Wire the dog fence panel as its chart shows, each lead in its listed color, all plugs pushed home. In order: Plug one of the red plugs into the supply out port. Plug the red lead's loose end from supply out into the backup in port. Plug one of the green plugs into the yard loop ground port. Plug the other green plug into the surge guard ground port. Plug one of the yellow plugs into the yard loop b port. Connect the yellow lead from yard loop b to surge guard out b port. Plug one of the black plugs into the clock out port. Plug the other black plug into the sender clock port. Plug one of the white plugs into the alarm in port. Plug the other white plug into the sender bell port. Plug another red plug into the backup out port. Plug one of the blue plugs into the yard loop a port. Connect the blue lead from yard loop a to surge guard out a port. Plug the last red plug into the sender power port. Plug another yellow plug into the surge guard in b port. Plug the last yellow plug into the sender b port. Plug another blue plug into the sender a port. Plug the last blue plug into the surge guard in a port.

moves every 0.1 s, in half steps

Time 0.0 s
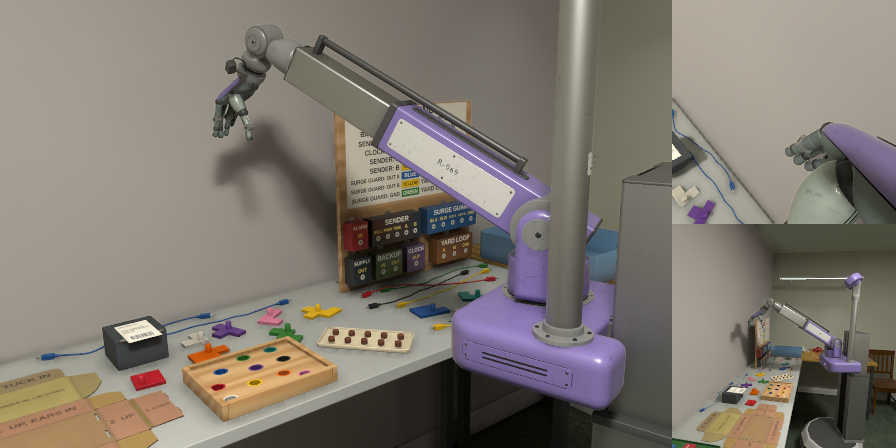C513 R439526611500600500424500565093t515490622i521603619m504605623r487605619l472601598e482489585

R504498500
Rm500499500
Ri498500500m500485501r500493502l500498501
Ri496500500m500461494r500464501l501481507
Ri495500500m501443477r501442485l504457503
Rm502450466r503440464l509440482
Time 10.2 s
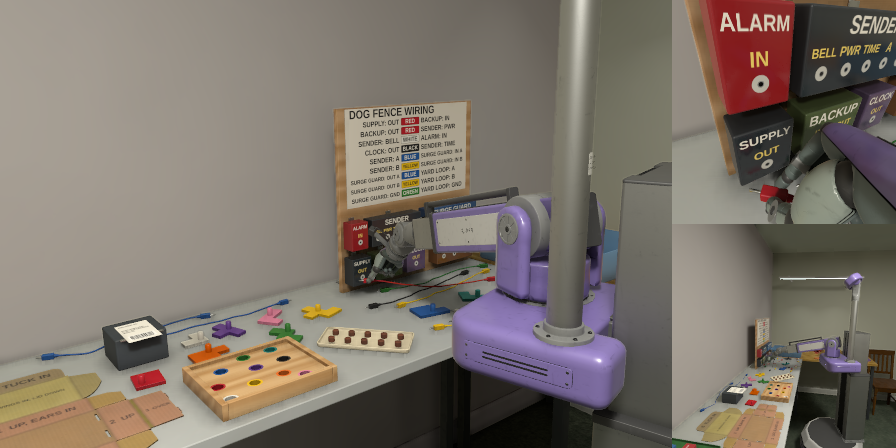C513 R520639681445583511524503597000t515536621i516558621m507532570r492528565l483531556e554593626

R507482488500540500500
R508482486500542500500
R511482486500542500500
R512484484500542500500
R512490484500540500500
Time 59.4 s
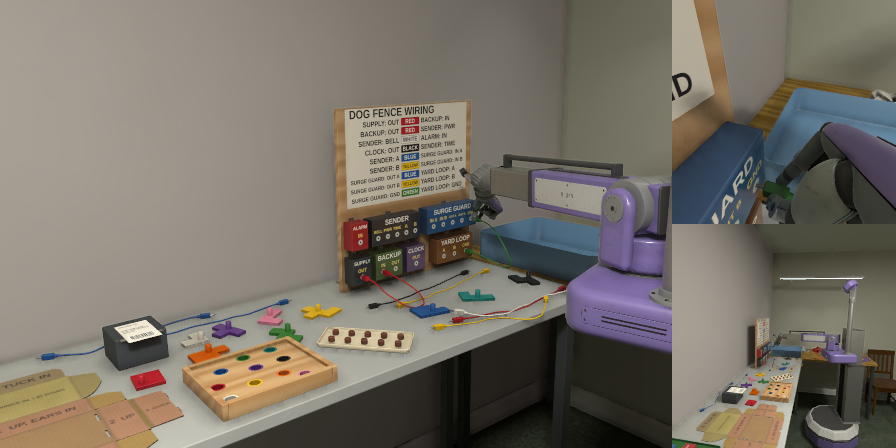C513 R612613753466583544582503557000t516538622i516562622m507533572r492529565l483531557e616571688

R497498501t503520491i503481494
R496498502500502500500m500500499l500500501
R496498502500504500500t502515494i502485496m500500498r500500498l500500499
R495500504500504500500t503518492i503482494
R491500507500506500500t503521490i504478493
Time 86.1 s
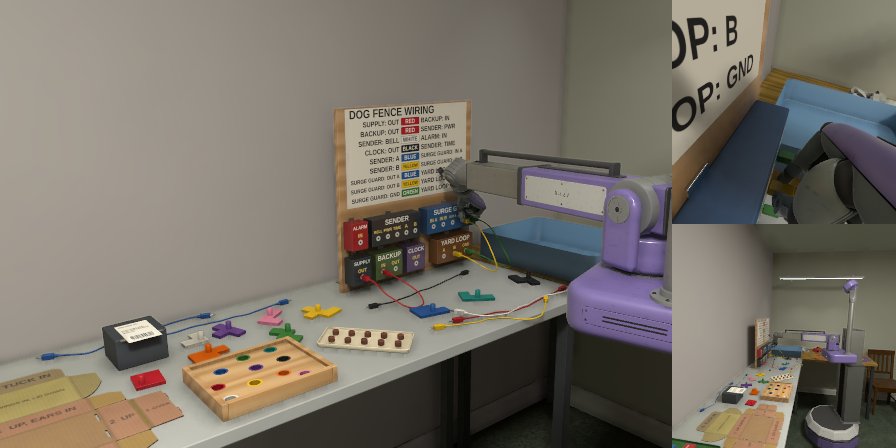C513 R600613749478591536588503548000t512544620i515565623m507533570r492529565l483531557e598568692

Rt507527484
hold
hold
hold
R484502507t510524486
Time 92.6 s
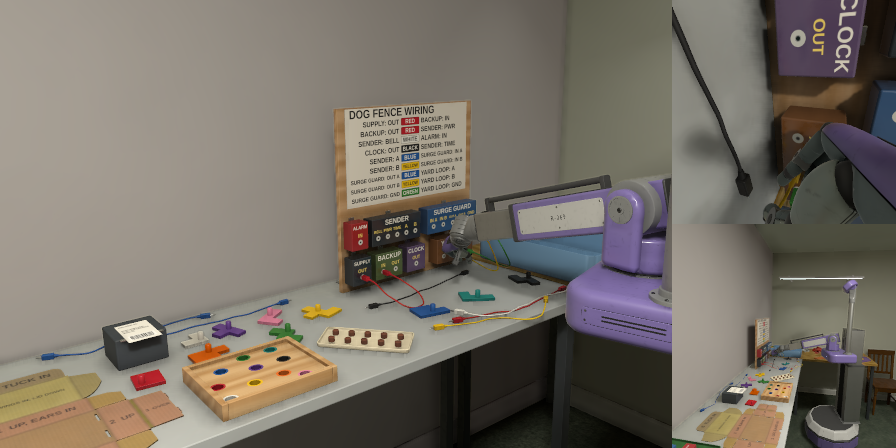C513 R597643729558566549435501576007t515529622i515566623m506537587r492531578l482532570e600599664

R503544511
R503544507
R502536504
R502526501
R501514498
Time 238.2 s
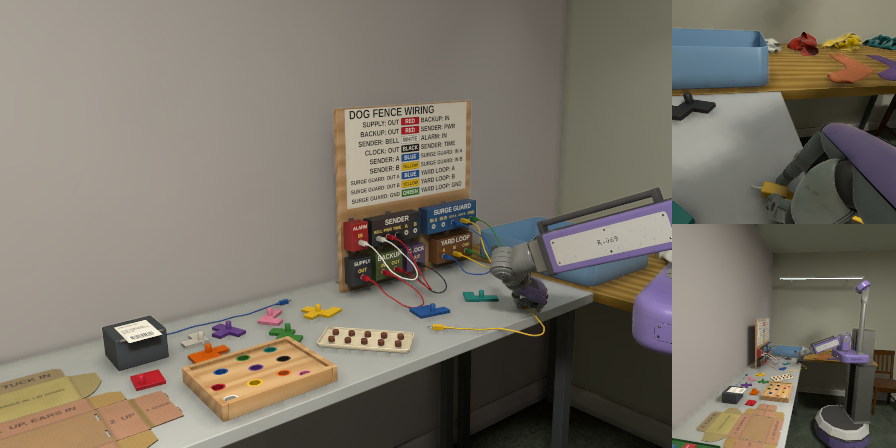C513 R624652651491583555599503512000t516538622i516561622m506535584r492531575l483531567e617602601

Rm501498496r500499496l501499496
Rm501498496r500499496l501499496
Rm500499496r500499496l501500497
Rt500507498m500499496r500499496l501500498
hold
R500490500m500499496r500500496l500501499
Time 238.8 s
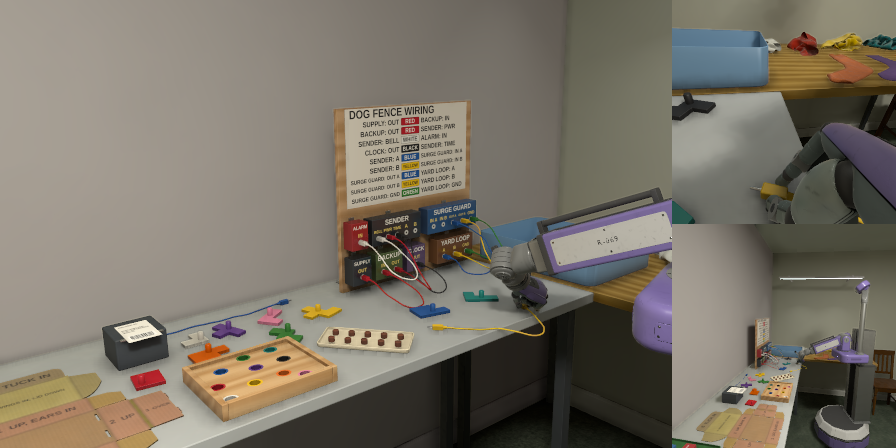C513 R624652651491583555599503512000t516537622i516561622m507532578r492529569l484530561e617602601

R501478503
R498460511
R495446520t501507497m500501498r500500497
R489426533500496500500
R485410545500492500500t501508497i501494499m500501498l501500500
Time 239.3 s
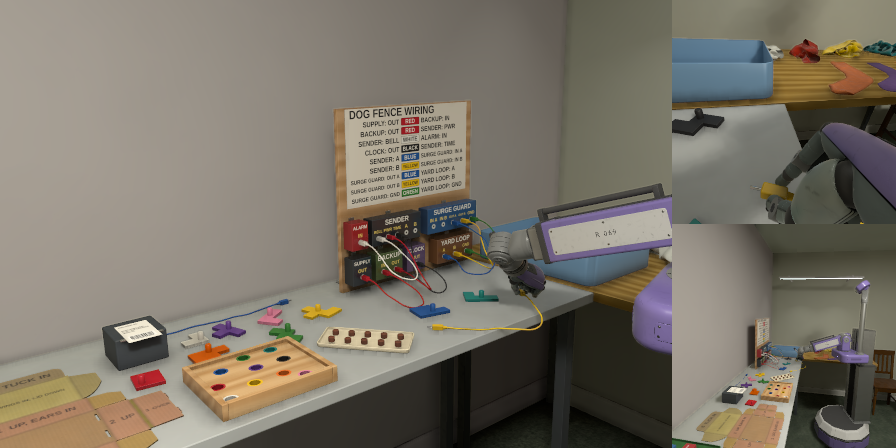C513 R622641655490583555599503513000t516537622i516561622m507533574r492529567l483531559e616593604

R484402551500488500500t501509496i501492498m500500498r500500497l501500499
R482402557502486501500t501511496i501490498m500500498
R480404560502486501500t501512495i501488497m500500498r500500497l500500499
R478406564503486499500t501513495i502486496
R474410566503486499500t501515494i502486496m500500499
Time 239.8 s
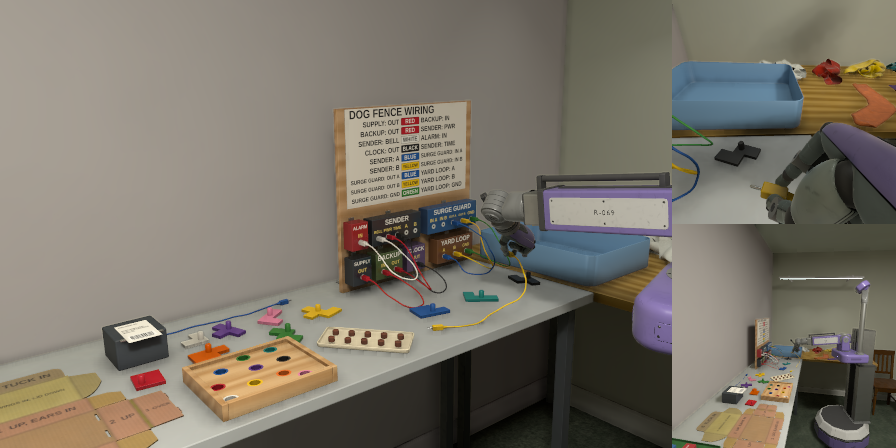C513 R617617669484583553597503524000t516538621i516561622m507533571r492529565l483531557e615574614

R471412571502486501500
R469418575502486501500
R469420579502484501500t502515494
R466428584502484501500
R464438588502486501500
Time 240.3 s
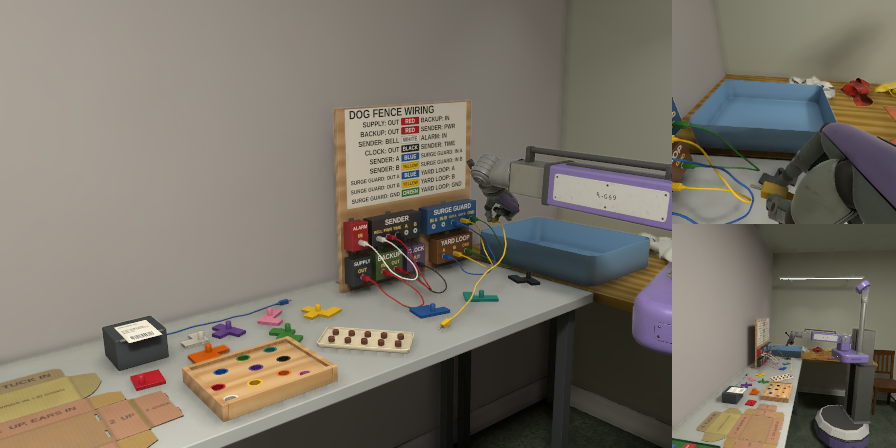C513 R609597688478583550593503536000t516538621i516561622m507533571r492529564l483531557e610558630

R460452595502486501500
R457466598502486501500
R456490600502486501500
R457516598502486501500
R463546590502486501500
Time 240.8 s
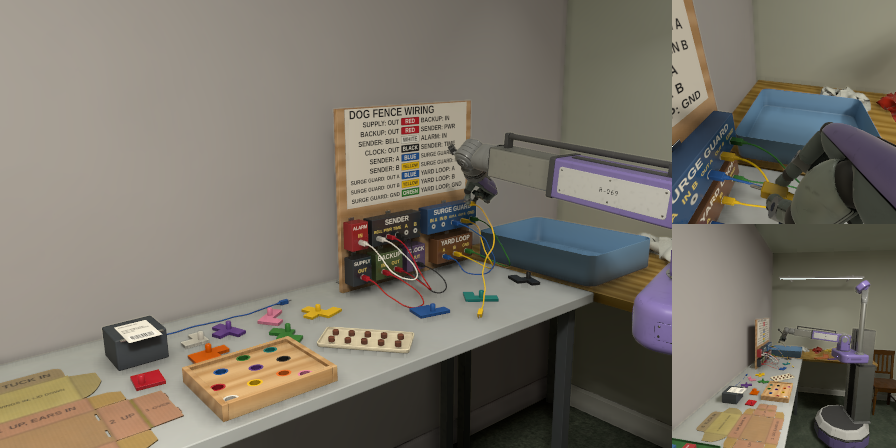C513 R598591713472583548588504547000t516538621i516561622m507533571r492529564l483531557e603553652

R469566579502486501500
R476578560502490501500
R481578543502494501500
R488570528
R493554519
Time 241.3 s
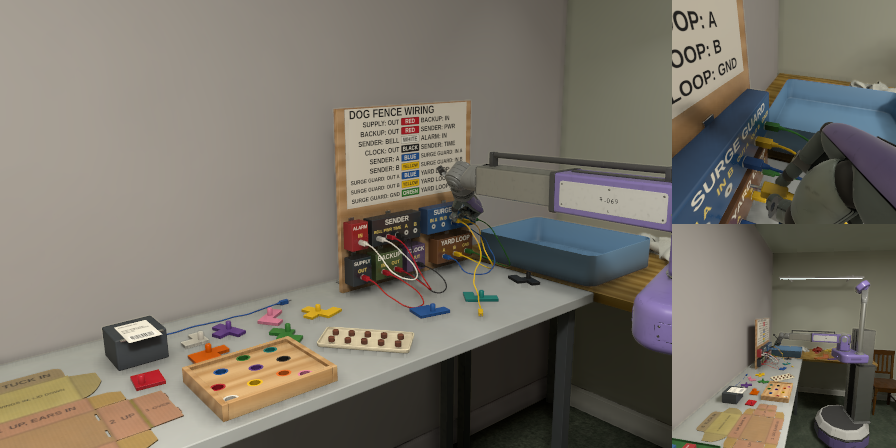C513 R591609727468583546585504553000t516538621i516561622m507533571r492529564l483531557e599568666

R499528509
R502510501t501510497i502491498m500500499r499500498l501500500
Rt500505498i500495499
Ri501494499m500500501r500500499l501500501
Rl501500502
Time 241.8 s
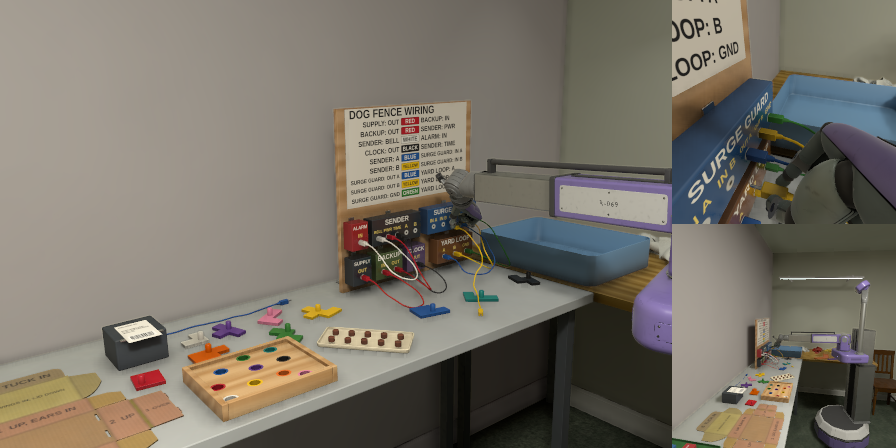C513 R591613729468583546585504553000t516537622i516561622m507533570r492529564l483531556e599571667

Ri501495499m500500502r500501500
hold
R501496498
hold
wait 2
R498498503498500499500
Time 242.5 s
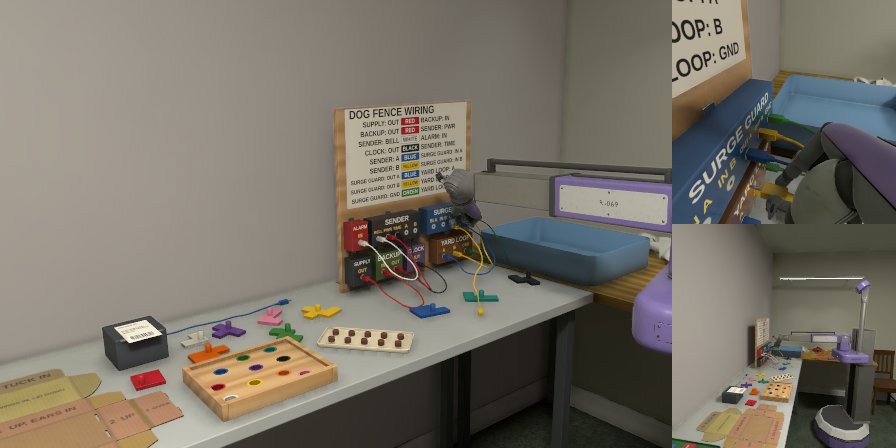C513 R591613729468583546585504553000t516537622i516561622m507533572r492529565l483531558e599571667

R493498508497498498500
R491498511495498497500
R492498514495498497500
R493498512
R494500510
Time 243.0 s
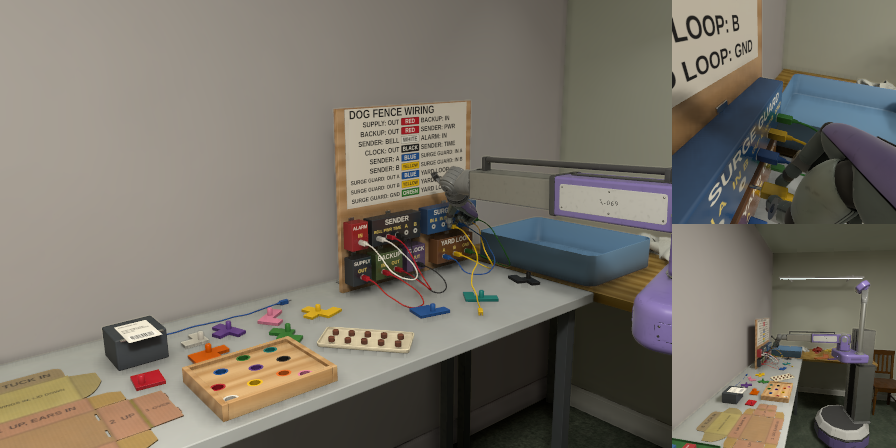C513 R589613732469585543584504554000t516537622i516561622m507533572r492529565l483531558e596570671

R495498509
R495498509
R493498508
R493498508
hold
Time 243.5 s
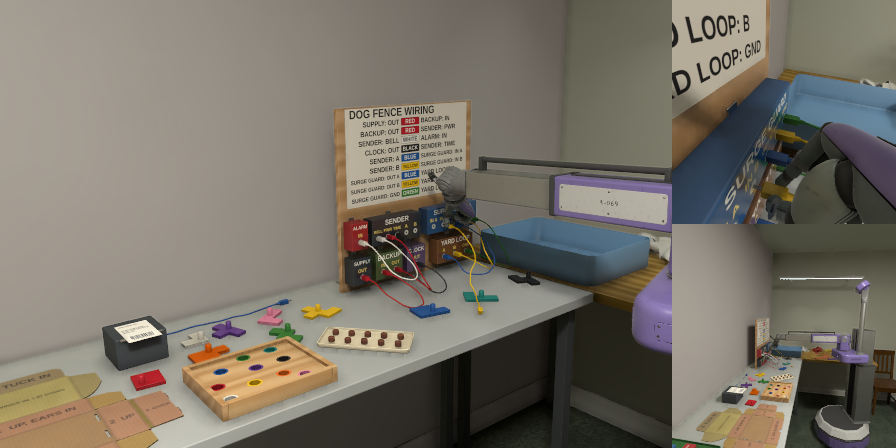C513 R587613734469585543584504554000t515537622i516561622m507533572r492529565l483531558e594570673

hold
hold
Rt502507498l501500502
R500498500t502511496i501491498
R498498499t503514495i502488497l500500501
R497498501500502500500i502487497m500500499r499500498l501500500
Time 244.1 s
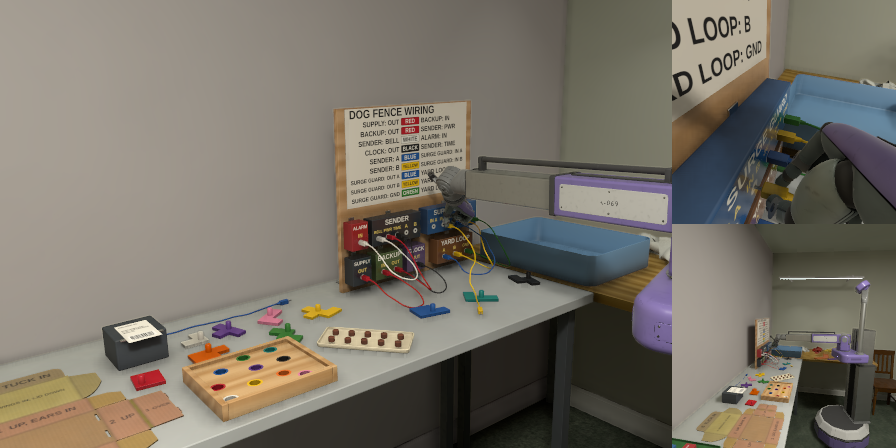C513 R586613734469585543584504554000t516538621i516561622m507533572r492529565l483531558e594570674

R496498502t502515494i502486496m500500498
R493498503t502518493i503483495l501500499
R490498505t501516494i502485496r500500498
R489498507500502500500t502518493i502483495
R486500508500504500500t503521491i503479493
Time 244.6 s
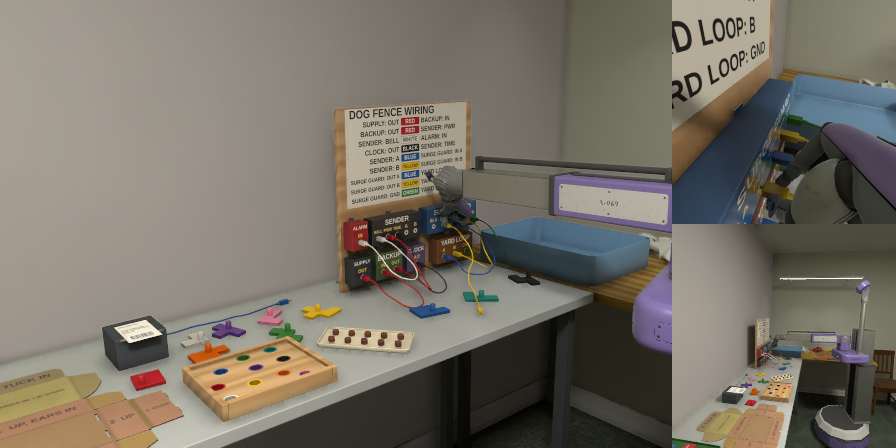C513 R585613735470585543585504552000t515539622i516561622m507533570r492529564l483531557e592570675

R483502509500506500500t504523489i504476491
R480502509500508500500t505526487i505473489
R480502509502506501500t506527486i506468487
R479502511502504501500t507526486i505465485
R480504509t509525486
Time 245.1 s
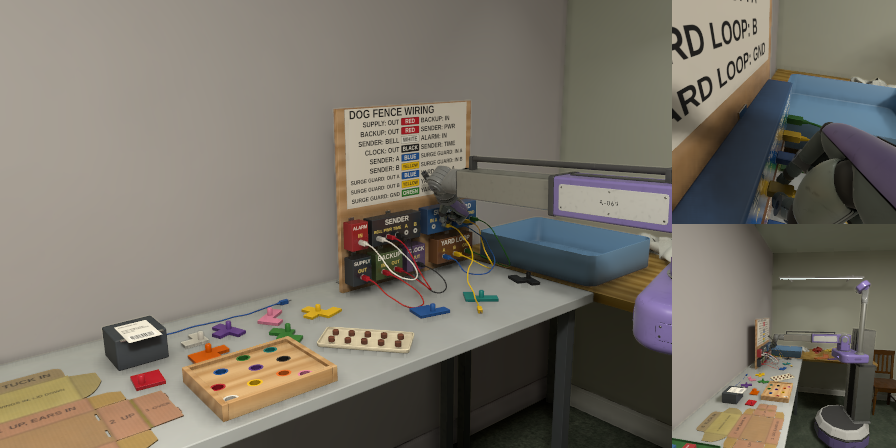C513 R583613736473585545588503548000t512543620i515564622m507533570r492529564l483531557e587571677

Rt508526485i507465486
R484504507
hold
hold
R492502502t507519490i505473491
R499502497t503507497i502490498l501500500
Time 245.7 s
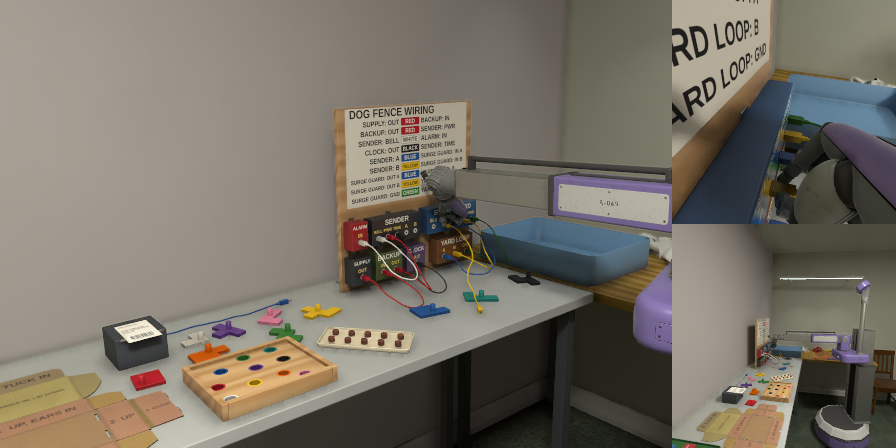C513 R583613737473585545588503547000t510544619i515565623m507533570r492529564l483531557e587571677

R500502496t500499500i501500500r500500501l501500500
Ri500499500r500500501l500500501
R499500497t500499500i500499500r500500499l500500501
R502496497t500498500i500499500r500500499l500501500
R505488491t500497500i500501500l500500499
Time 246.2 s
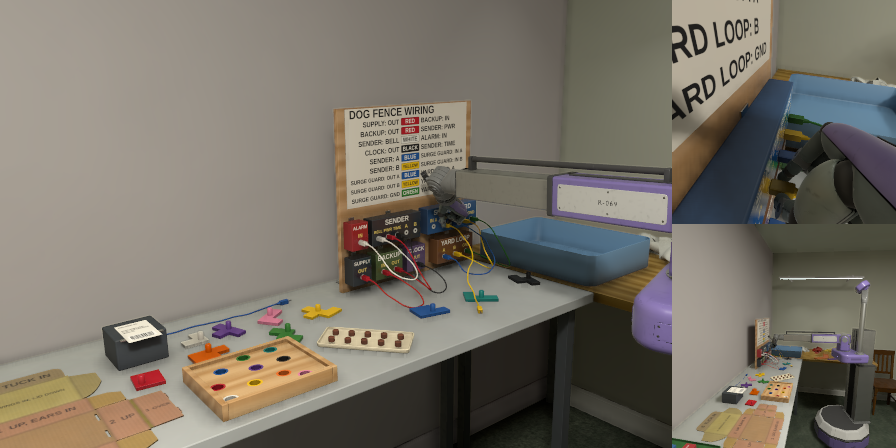C513 R583613736472585545588503548000t510542619i516568623m507533570r493529564l483531557e588570676

R507478488t501492501i499502500m500500504r500500503l500500504
R511464478500492500500t503490502i499502500m500501506r499501506
R513456471500484500500t504492502l500501509
R517462459500474500500t503494501m500500507l500501505
R517476452500466500500t502496501i500499500m500501507r500501503
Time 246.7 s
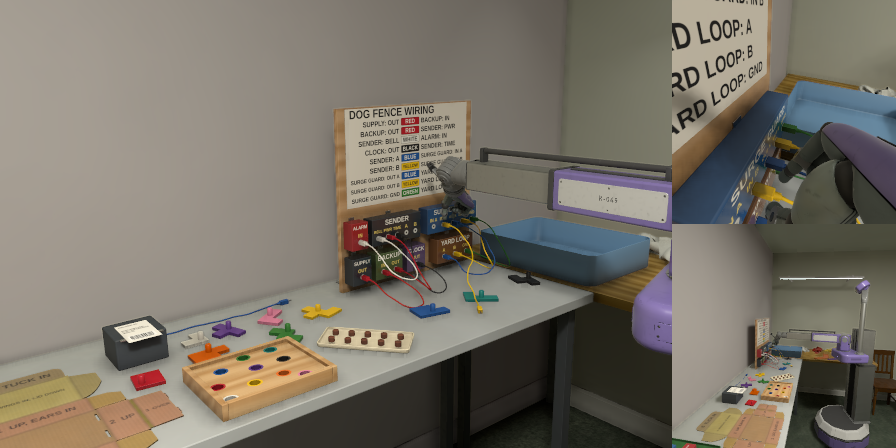C513 R585605729467585541581503559006t514531621i515570623m507533578r492530571l482531564e594564670

R516490446500462500500i500498500m500501504r500501503l500500505
R516498446500460500500i500497500m500501503r500501503l500501506
R515506448498460499500m500501503r499501503l500500504
R514510450498460499500t501500500i500498500m499502505r499500502l500501502
R512512449499460502500r500500502l500501502
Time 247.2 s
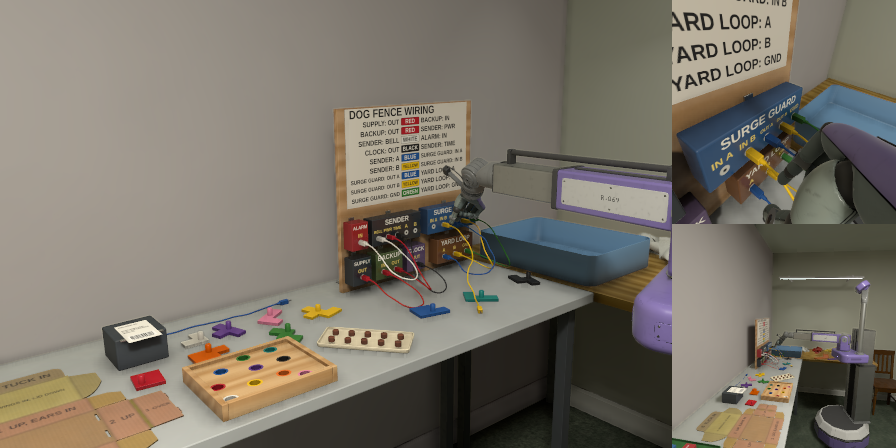C513 R588606716456586527556503583008t515529622i515567623m506536585r491531576l481532569e609564657

R514512450499460502500l501501502
R514514450500460500500r500500501
R511516451500460500500
R510516452500460500500
R512518453500460500500
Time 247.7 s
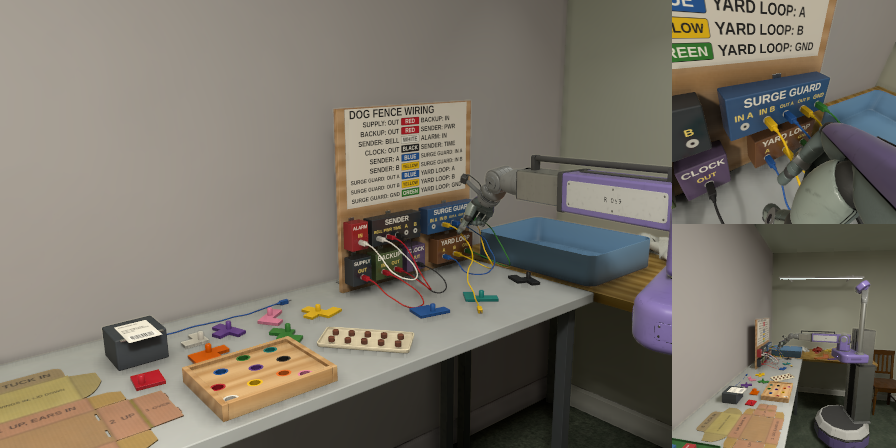C513 R590610703449586510525503597008t515529622i515567623m506536586r491532578l482532570e622567648

R512520453500460500500
R513520452498460499500
R510520452498460499500
R510520452500460500500
R507522453500460500500
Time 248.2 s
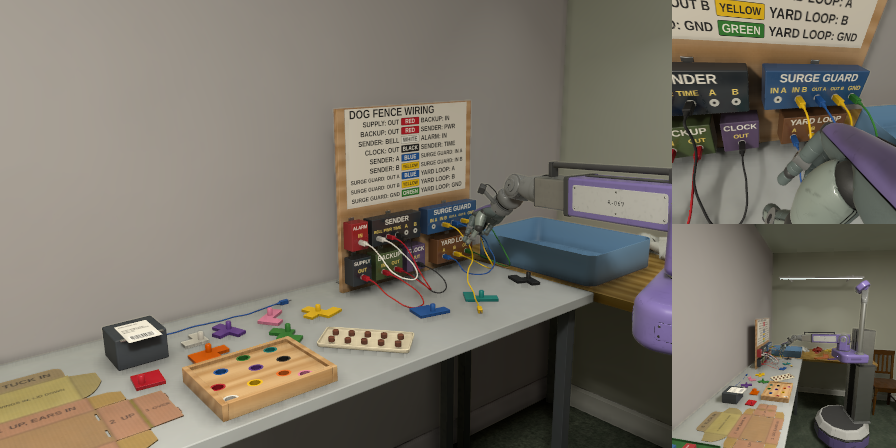C513 R593616690449586493491503600008t515529622i515567623m506536586r491532578l482532570e633572644

R507524453500458500500
R509524454500458500500
R509522454500460500500
R508524456500460500500
R506524455500460500500
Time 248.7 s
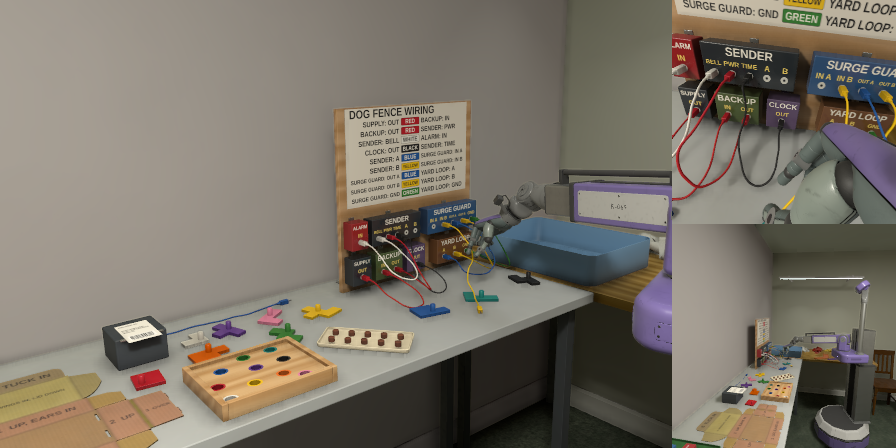C513 R595622679455586476458503591008t515529622i515567623m506536586r491532578l482532570e640577643

R506524455500458500500
R507524453501458498500
R508526456501460498500
R506526455498460499500
R506528455498460499500
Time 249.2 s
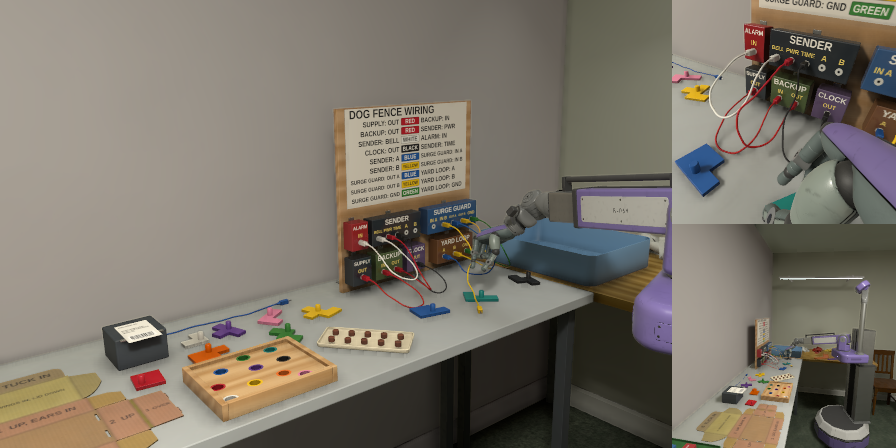C513 R596629667466586463429503571008t515529622i515567623m506536586r491532578l482532570e643582644

R506528455500460500500
R506528455500460500500
R506526455500460500500
R506530455498460499500
R506530455498462499500
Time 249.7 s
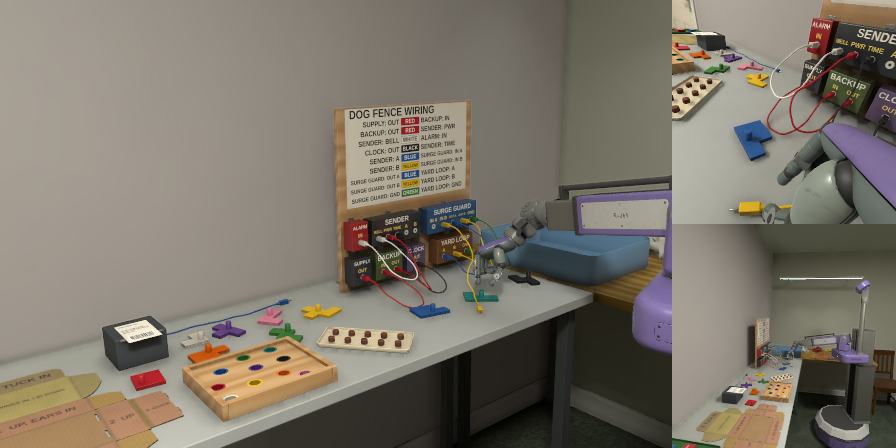C513 R598637655481587454410503543008t515529622i515567623m506536586r491532578l482532570e643588646

R505528456500468500500
R505526461500478500500
R504518474
hold
hold
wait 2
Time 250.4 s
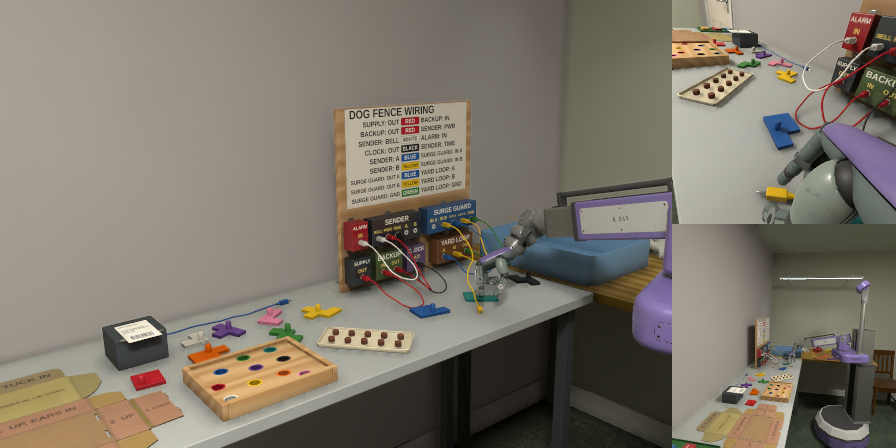C513 R599641648487586452405503531008t515529622i515567623m506536586r491532578l482532570e641593644

hold
hold
R500500500
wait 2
R502498501
hold
R493506500500498500500
R477518503500496500500
R472530504500494500500
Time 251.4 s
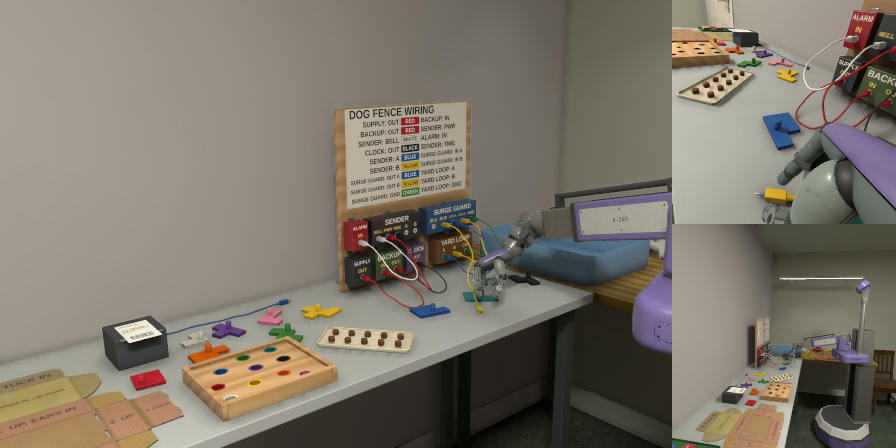C513 R597643649488586451404503529008t515529622i515567623m506536586r491532578l482532570e640594645

R475540503500494500500
R483542501
R492534502
R498522499
hold
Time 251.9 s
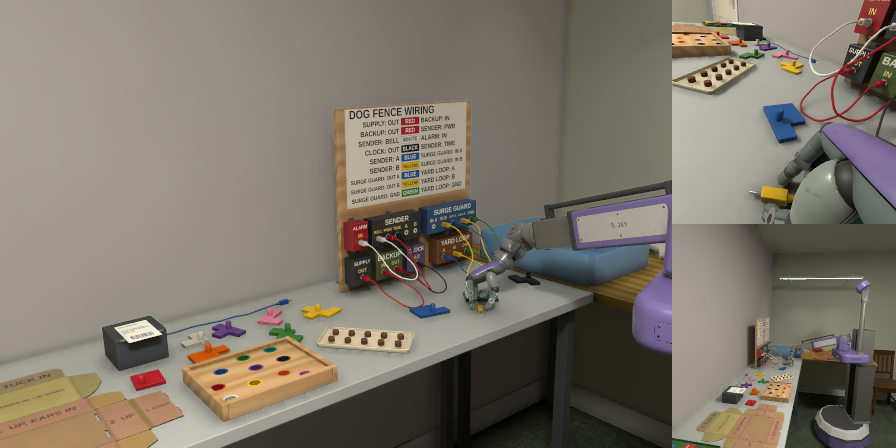C513 R593652650489586451404503527008t515529622i515567623m506536586r491532578l482532570e635602648

hold
Rt500501500i501498500
Rt500505500i501494499
hold
Rt499505500i500497500
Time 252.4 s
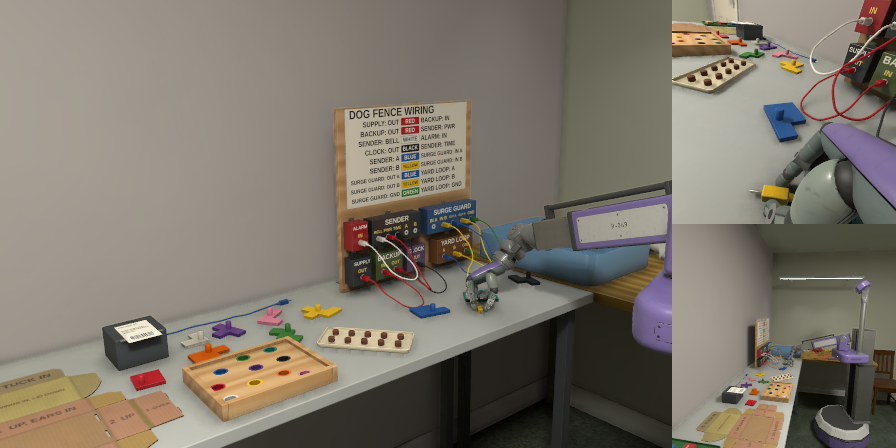C513 R593652649489586451404503527001t516533622i516561622m506536586r491532578l482532570e636602647

Rt499504500i499502500
Rt499504500
Rt499504500i500498500
Rt500505500i501495499
Rt499500500i500499500
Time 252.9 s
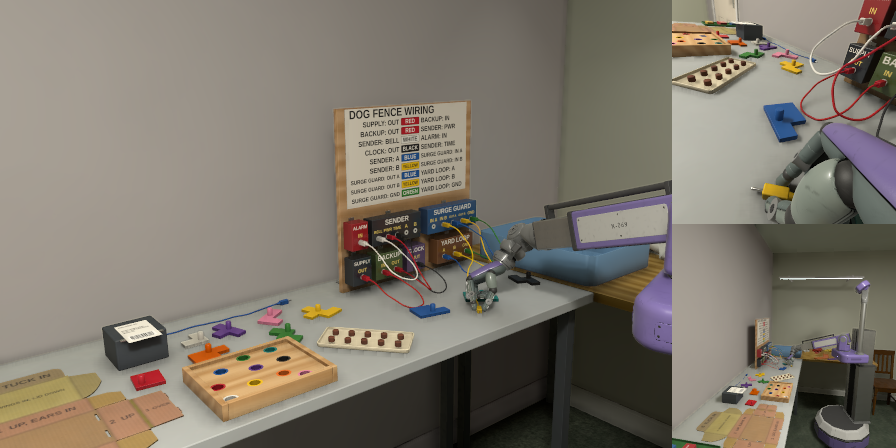C513 R593652649489586451404503527000t516536623i516562622m506536586r491532578l482532570e636602647

Rt500507497i501495499m500500499r500499499l501500500
Rt501513494i502489497m501498496r500499496l501499497
Rt501515494i502486496l502499496
Rt500508497i501491498m501498496r500499496
Rt500506498i501493499m500498496r500499496l502500496
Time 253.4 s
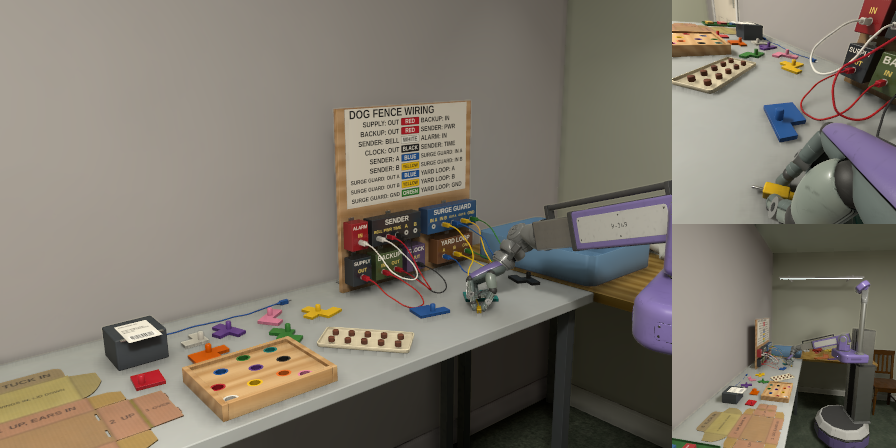C513 R593652649489586451404503527000t516538622i516562622m507534582r492530574l483531566e636602647

Rm500498496r500499496l501499496
Rm500499496r500499496l501499496
Rm500499496r500499496l501500497
Rm500499496r500499496
R502494501m500499496r500499496l501501498
R502484501
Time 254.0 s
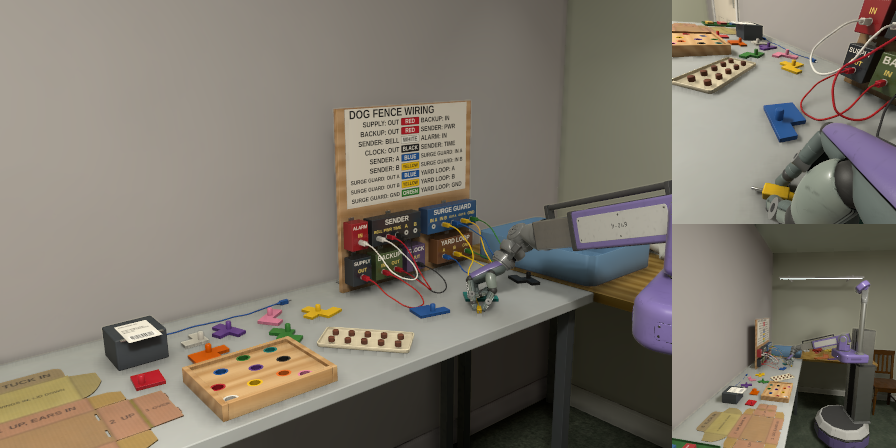C513 R593652650489586451404503527000t516537622i516561622m507532576r492529569l483531560e636602647

R494470494
R481456484m500501498r500500497
R471444478500508500500
R464436478500522500500
R465434484500532500500
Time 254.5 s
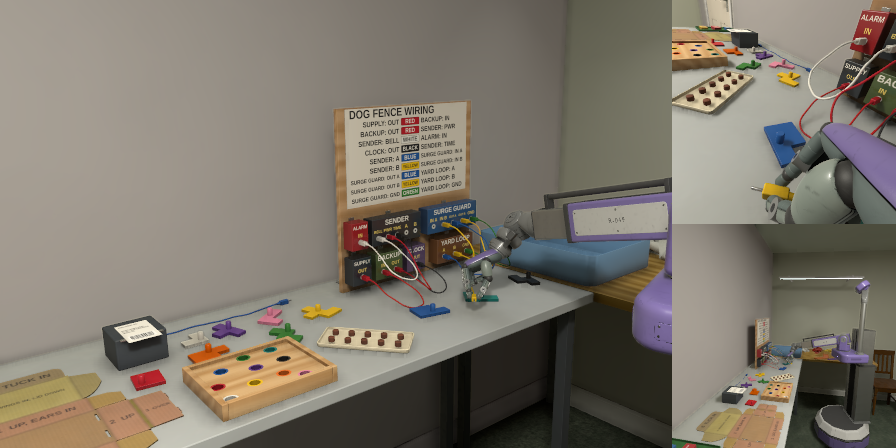C513 R588641646486587452406503533000t515537622i516561622m507533573r492528567l483531559e633592642

R468438490500538500500t501508497r500501498
R471446499500540500500
R472448504501542503500t501510496i501492498m500500499r500500497l500500499
R473450510501542503500t501511495i501490497m500500498
R474450517500542500500t502513495i502488497r499500497
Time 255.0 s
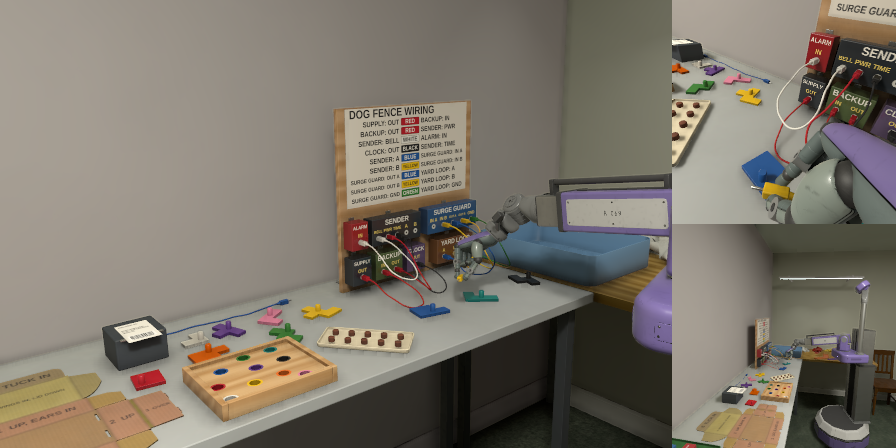C513 R580627647471587460422503563000t516538621i516561622m507533572r492529565l483531558e630580630

R475452522500540500500t502514495i502486496
R476454528500540500500t502515494i503484495m500499499
R476458532501540503500i502484495r500500498l501500500
R478460536502542501500
R481462540500542500500
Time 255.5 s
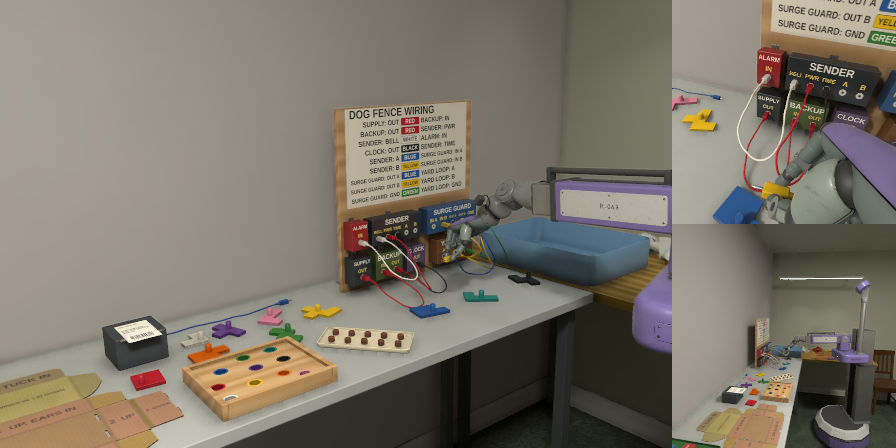C513 R573616655458587472449503586000t516538622i516561622m507532570r492529564l483531557e624572625

R481464543500542500500
R482468545500540500500
R485470545502540501500
R487470548502542501500t501513495i502487497m500500499
R490470548502542501500t501514494i502486496
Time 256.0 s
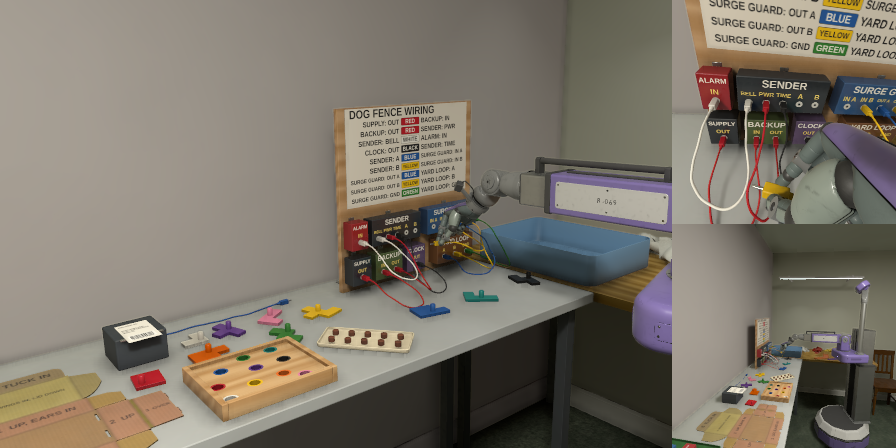C513 R569608666451587488482503598000t516538622i516561622m507532570r492529564l483531557e616565625

R493472550500542500500t501515494i502484496
R498476550500542500500
R506480552500542500500
R517484550500540500500
R531492546502540501500
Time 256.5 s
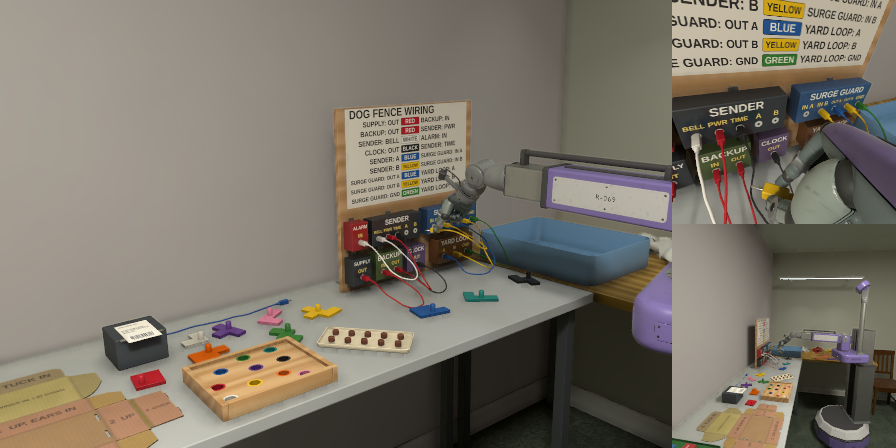C513 R569602680450586505517504598000t516537622i516560622m507532569r492529564l483531557e608561629

R541502536502542501500
R549512527500542500500
R553520520500542500500
R548524522500542500500
R536526529500542500500
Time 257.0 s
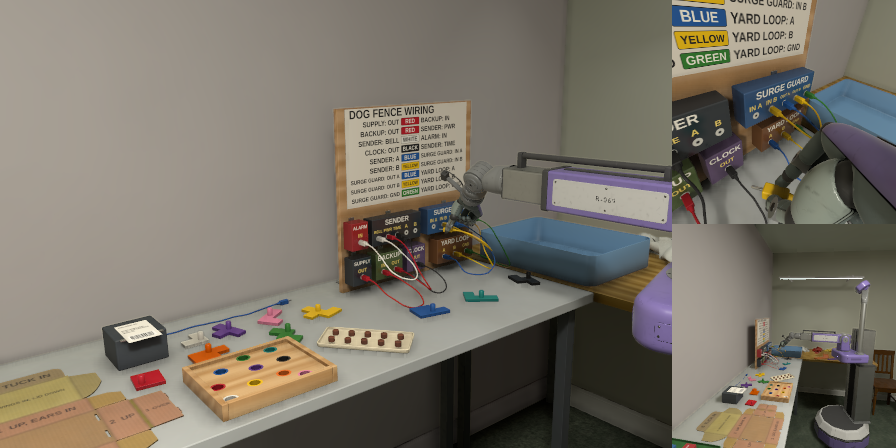C513 R580605688454586523550504586000t516537622i516560622m507532569r492529564l483531557e607563631

R517526538500542500500
R497524545500542500500
R477518547498542499500
R465512547498540499500t502514494i502488497
R452510548501536498500t501513495i501490497
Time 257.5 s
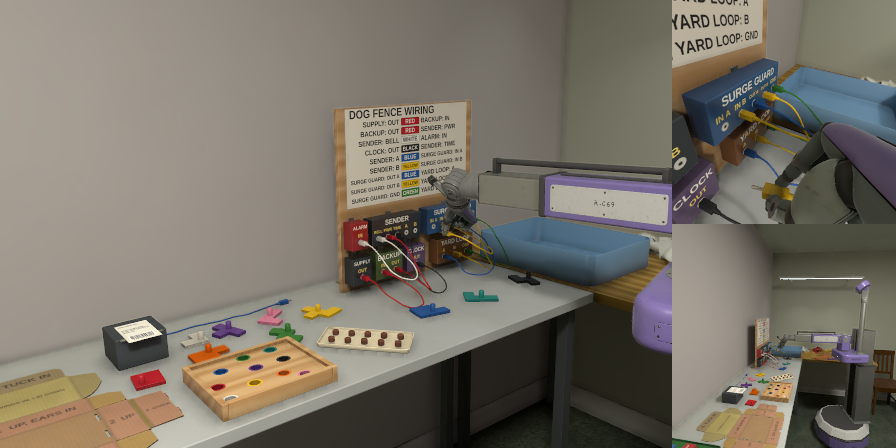C513 R578611699465586537577504563000t516537622i516560622m507532569r492529564l483531557e592568641

R446510551501528498500t501515494i502488497
R442508549500518500500t501514494i502490497
R451504543500510500500t501515494i502488497
R467502527t502517493i502486496
R487500511t501514494i501489497
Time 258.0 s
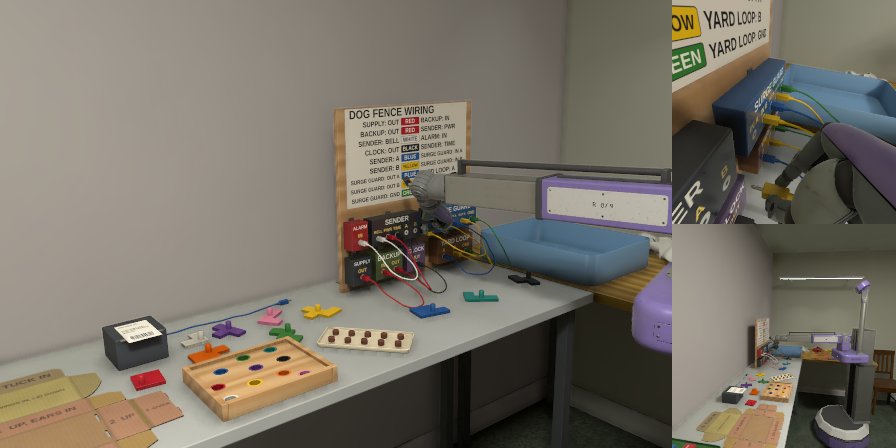C513 R566613711472586542586503551000t516537622i516560622m507532569r492529564l483531557e575570654

Rt501509497i501494499
Rt500507497i500495499m500500501
Ri501495499m500500502r499501500l501500502
hold
Rm500500502
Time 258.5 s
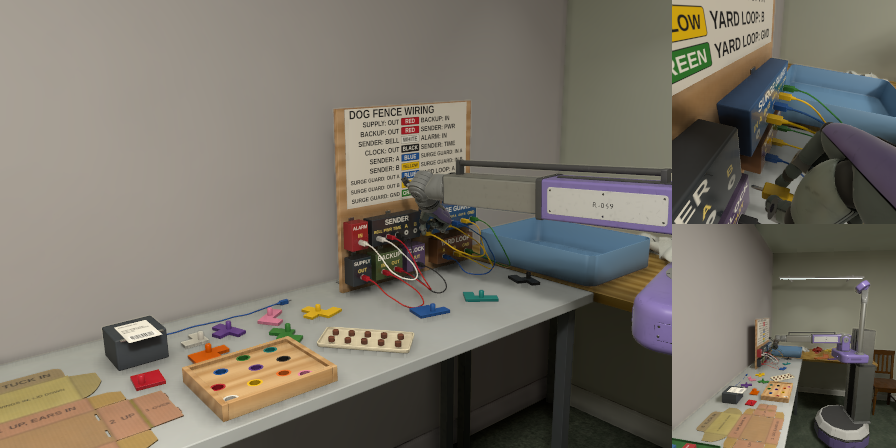C513 R566613711472586542586503551000t516537622i516561622m507532571r492529565l483531557e574570654

hold
hold
R500498504500498500500
R497498510498494499500
R495498513498492499500
R495496513497492501500
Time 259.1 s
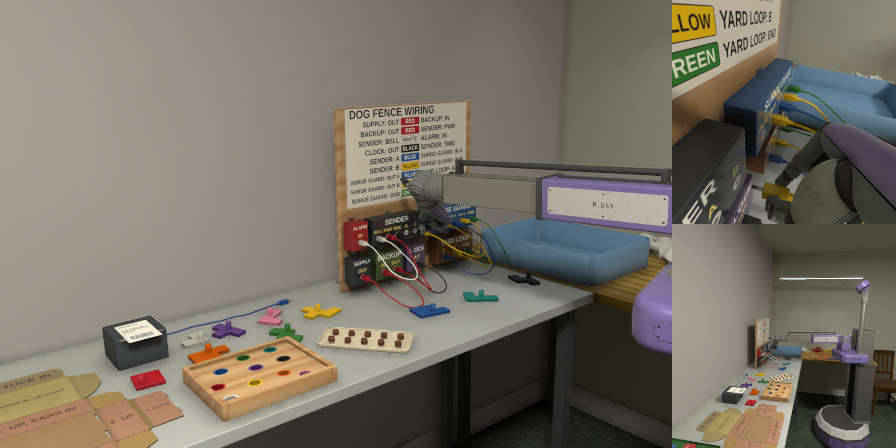C513 R565613713471587540584503554000t516537622i516561622m507532572r492529565l483531558e574570656

R493496512
R494498510500498500500
R495498509
R495498509
R495498509
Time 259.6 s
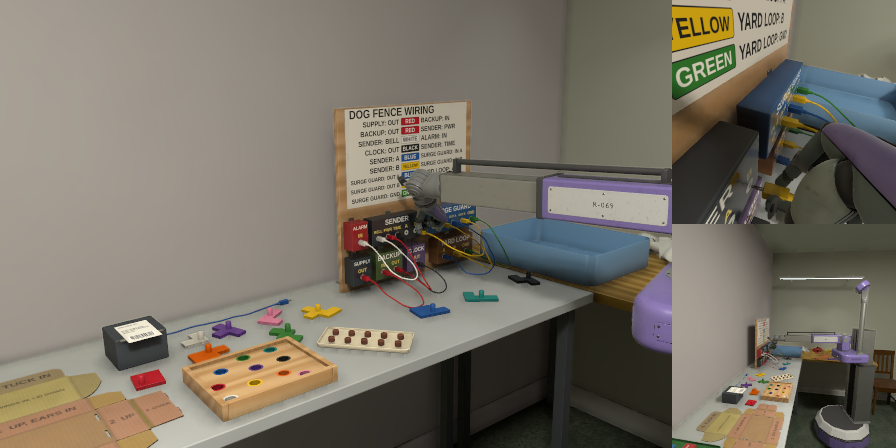C513 R563613715470587539583503556000t516537622i516561622m507532572r492529565l483531558e573569659

R495498509500502500500
R497498505
hold
R500498500t502509497i501493498
Rt503510497i501491498m500500499r500500498
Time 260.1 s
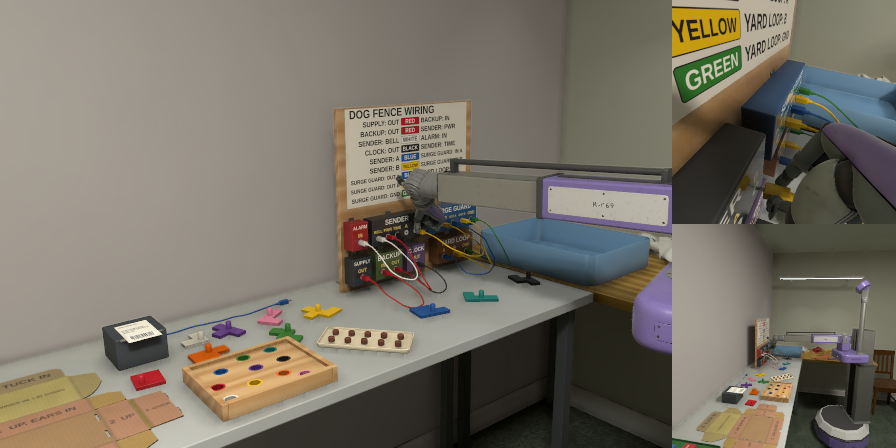C513 R562613717471587539584503555000t515538621i516561622m507532572r492529565l483531558e572569660

Rt503512496i502488497
Rt503517493i503482495
R500498500t504526486i505472489
R497498501t505530484i505470487
R496498502500502500500t505532483i506469486m500500499l501500500
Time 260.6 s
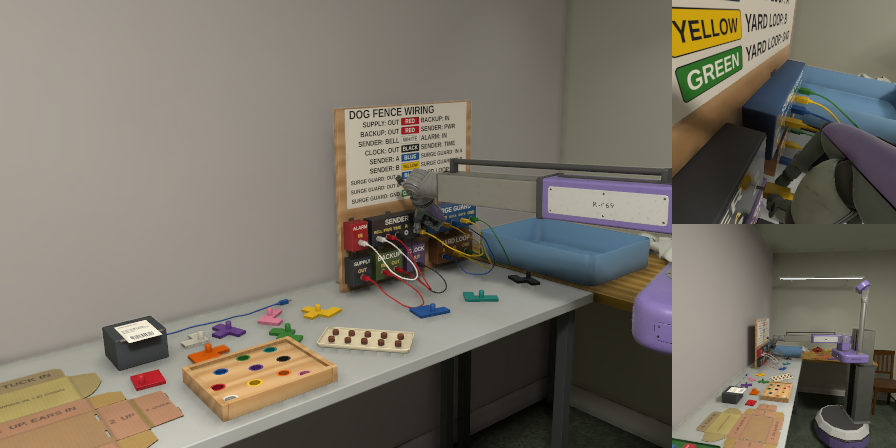C513 R561613717471587539584503555000t516539621i516560622m507532571r492529565l483531558e571569660

R493498503i506468486
R491500507500502500500t505531483
R489500507500504500500
R486500508500506500500
R483502509502506501500
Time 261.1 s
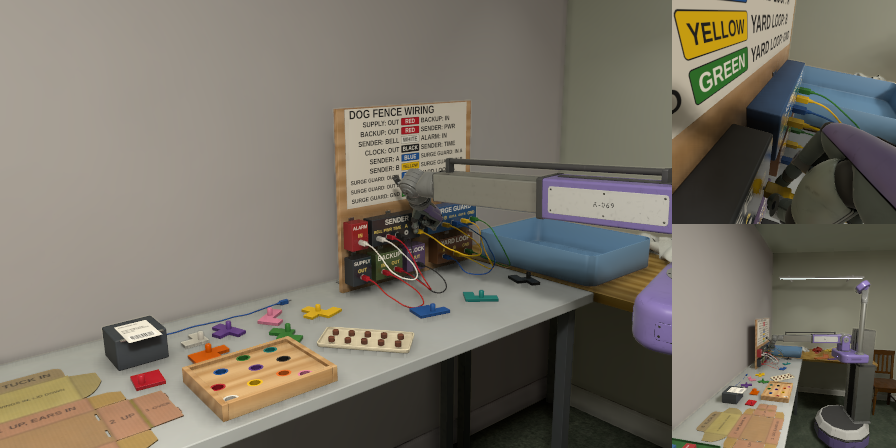C513 R560613718472587540585503552000t515539621i516560622m507532571r492529565l483531557e568569662

R482502510501506503500
R480502509499506502500
R478504513500504500500t508528485m500500499r500500498
R478504513t507528484
hold
